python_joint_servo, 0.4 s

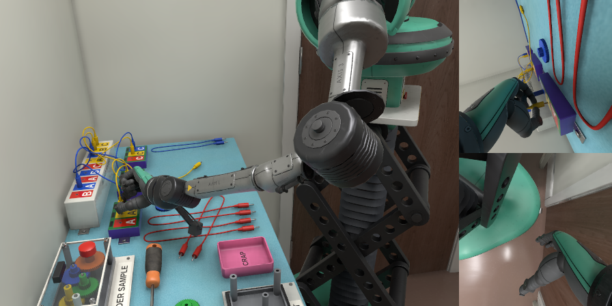R joints -3 21 -68 34 20 -20 51, -22 -271 450, -68 -6 -73, 73 -6 -68, 96, tips 15 -12 123, 21 106 124, 4 106 125, -13 107 122, -28 104 102. L joints -22 54 -7 96 11 9 -35, 464 397 853, 83 35 -42, -41 91 -5, 1, tips 17 -34 106, 19 -55 108, 7 -44 66, -10 -42 59, -22 -41 53. Torso joints 350. Base. Camera -103 953 1319, 40 -81 -42, -90 -43 -3
right.servo_j([-0.055, 0.369, -1.194, 0.589, 0.354, -0.345, 0.884])
right.gripper.move(0.096)
right.move_thumb(0.015, -0.012, 0.123)
right.move_index(0.021, 0.106, 0.124)
right.move_middle(0.004, 0.106, 0.125)
right.move_ring(-0.013, 0.107, 0.122)
right.move_little(-0.028, 0.104, 0.102)
left.servo_j([-0.379, 0.949, -0.123, 1.679, 0.191, 0.164, -0.616])
left.gripper.move(0.001)
left.move_thumb(0.017, -0.034, 0.106)
left.move_index(0.019, -0.055, 0.108)
left.move_middle(0.007, -0.044, 0.066)
left.move_ring(-0.010, -0.042, 0.059)
left.move_little(-0.022, -0.041, 0.053)
torso.move(0.350)
base.move(0.000, 0.000, 0.000)

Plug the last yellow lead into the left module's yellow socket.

right.servo_j([-0.056, 0.371, -1.193, 0.596, 0.352, -0.350, 0.886])
left.servo_j([-0.336, 0.921, -0.170, 1.612, 0.175, 0.201, -0.623])
left.gripper.move(0.000)
left.move_thumb(0.020, -0.052, 0.096)
left.move_index(0.023, -0.036, 0.095)
left.move_middle(0.007, -0.045, 0.063)
left.move_ring(-0.010, -0.043, 0.056)
left.move_little(-0.022, -0.042, 0.051)
